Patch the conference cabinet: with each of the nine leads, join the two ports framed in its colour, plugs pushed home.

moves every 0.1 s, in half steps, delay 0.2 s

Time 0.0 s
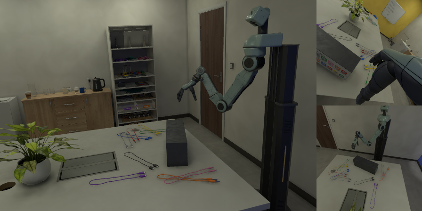C514 R556616748500600500400500503115t519487648i527625649m505626650r484626645e623622708

hold
Rm500498500
Ri497500500m500477498r500488501
Ri495500500m501448482r500451492
Ri493500499m502436455r502430465
Rm502454450r503441438
Rm502480465r504473445
Rm501496486
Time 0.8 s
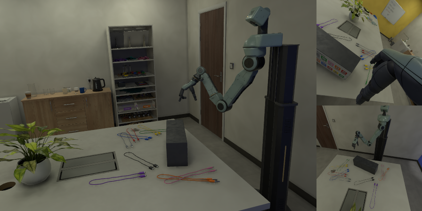C514 R556616748500600500400500503082t519487647i520621650m507555602r487549597e623622708

Rm500498492r500500491
Rm500500494
B500500498
B499500494
B498500488
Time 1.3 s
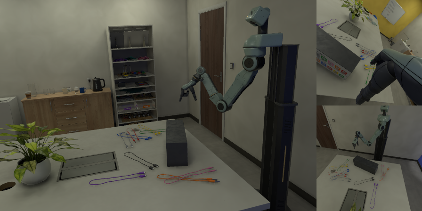C514 R556616748500600500400500503081t520487647i520621650m508553590r487548580e623622708

B497500482
B496500476
R502500501 B495500471
B494500465
B493500460
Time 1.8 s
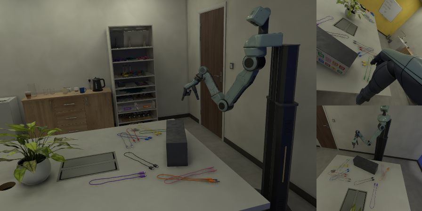C514 R566616759500600500401500512081t520487647i520621650m508553590r487548580e628622712

B492500456
B491500451
B491500447
B491501444
R501500502 B490501441
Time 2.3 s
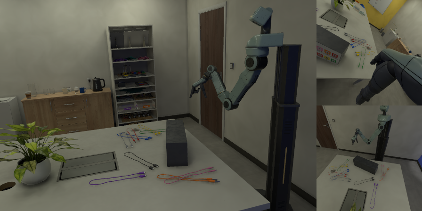C514 R590616777500600500405500530081t520487647i520621650m508553590r487548580e642622720

B489501438
R502498499 B489501436
B489501434
B488501433
B488501433
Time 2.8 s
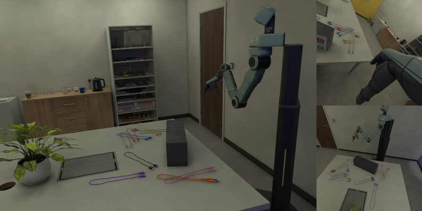C514 R627616795500600500415500552081t520487647i520621650m508553590r487548580e663622727

B488501432
B488501433
B488501433
B489501435
B489501436
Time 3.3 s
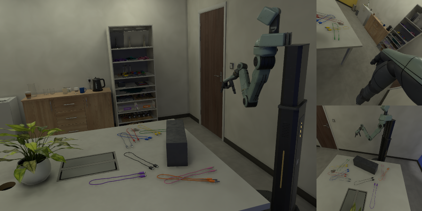C514 R670616803500600500431500573081t520487647i520621650m508553590r487548580e686622727

B490501439
B490501442
B491501445
B491501448
B492501452
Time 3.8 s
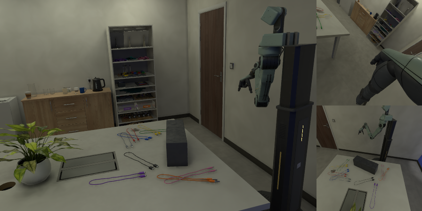C514 R704616801500600500448500585081t520487647i520621650m508553590r487548580e707622723

R498500501 B492501457
B493501462
B494500467
B496500472
R498500501 B497500477
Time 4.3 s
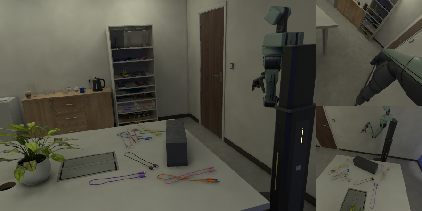C514 R730616795500600500463500593081t520487647i520621650m508553590r487548580e720622718

B497500483
R496500501 B498500489
B499500494
B502500499
B508500503
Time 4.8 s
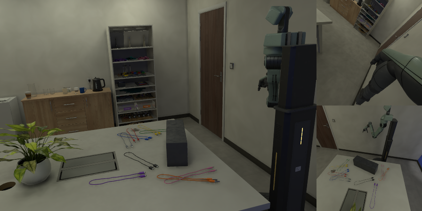C514 R738616792500600500468500595081t520487647i520621650m508553590r487548580e724622715

B516500506
B523501507
B530501509
B536501510
B542501512
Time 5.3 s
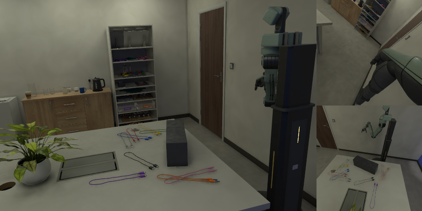C514 R730616802500600500465500594081t520487647i520621650m508553590r487548580e718622725

B546501515
B551501517
B555501519
B558501520
B560501522
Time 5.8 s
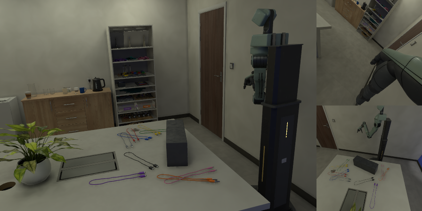C514 R708616832500600500458500591081t520487647i520621650m508553590r487548580e704622751

B562501523
B563501523
B562501523
B560501523
B558501522
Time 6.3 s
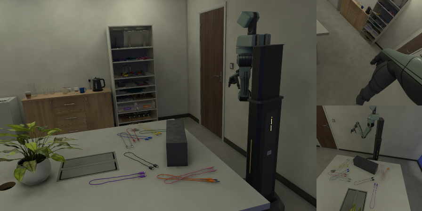C514 R682616861500600500451500587081t520487647i520621650m508553590r487548580e682622783

B555501520
B552501519
B547501517
B542501515
B536501513
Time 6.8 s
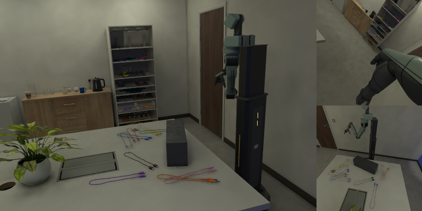C514 R655616887500600500445500583081t520487647i520621650m508553590r487548580e661622809

B531501511
B524501508
B516500505
B509500503
hold
